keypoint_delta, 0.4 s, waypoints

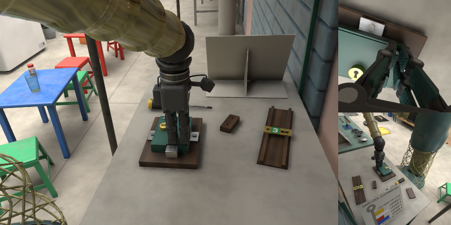R -9 415 575, -1 100 -1, -13 -1 -99, 8. Camera 1276, -4 52 85, 100 8 0

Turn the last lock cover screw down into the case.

R505500507510501485485501517
